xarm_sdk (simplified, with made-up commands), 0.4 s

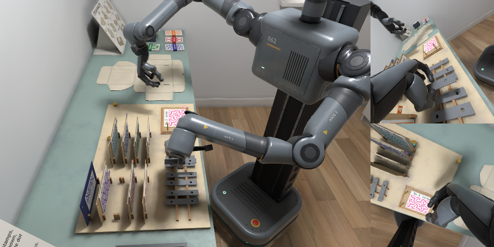R 396 -395 194, -51 64 -57, 38 -42 -82, 14, tips 17 31 124, 25 62 124, 6 62 124, -13 40 66. L 529 -63 72, -2 1 -100, 38 93 1, 8, tips 17 -29 108, 25 -61 109, 6 -45 64, -14 -42 56. Base. Camera 924 459 814, -48 -59 -65, -80 60 3
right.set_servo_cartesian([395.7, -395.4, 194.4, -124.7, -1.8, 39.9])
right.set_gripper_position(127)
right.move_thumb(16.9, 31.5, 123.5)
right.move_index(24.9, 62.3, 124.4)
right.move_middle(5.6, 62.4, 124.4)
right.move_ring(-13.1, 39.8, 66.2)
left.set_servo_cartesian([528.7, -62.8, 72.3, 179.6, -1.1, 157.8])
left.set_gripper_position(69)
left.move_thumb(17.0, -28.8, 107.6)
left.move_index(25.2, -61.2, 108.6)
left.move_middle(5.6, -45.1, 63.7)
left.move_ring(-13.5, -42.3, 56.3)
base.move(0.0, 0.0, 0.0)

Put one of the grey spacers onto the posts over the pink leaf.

right.set_servo_cartesian([441.8, -363.3, 199.0, -140.3, -7.8, 42.8])
right.set_gripper_position(126)
right.move_thumb(17.0, 31.4, 123.5)
right.move_index(24.7, 62.2, 124.4)
right.move_middle(5.6, 62.5, 124.4)
right.move_ring(-13.2, 40.0, 66.1)
left.set_servo_cartesian([472.2, -152.8, 71.8, 179.8, -1.0, 157.8])
left.set_gripper_position(0)
left.move_thumb(17.5, -32.4, 106.1)
left.move_index(24.8, -57.2, 106.9)
left.move_ring(-13.3, -42.0, 57.0)
